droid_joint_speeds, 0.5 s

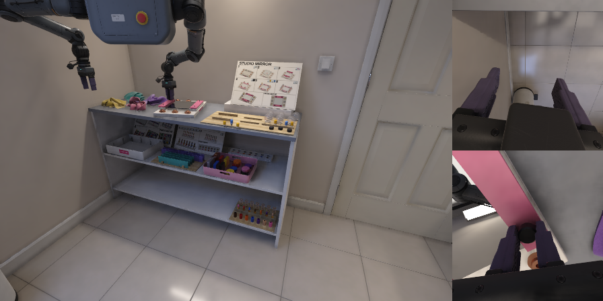R joints 53 -1 -62 49 -82 -45 156, 504 2 887, -1 0 -100, 49 87 0, 25. L joints 88 89 -112 121 -69 -12 87, 301 450 991, 0 0 -100, -53 -85 0, 76. Torso joints 712. Base. Camera -1108 -375 1239, 90 -2 -44, -2 -100 1

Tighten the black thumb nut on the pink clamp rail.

[0.00, 0.00, 0.00, 0.00, 0.00, 0.00, 0.00, 0.58, 0.00, 0.00, 0.00, 0.00, 0.00, 0.00, 0.00, 0.19, 0.000, 0.000, 0.000, 0.000]
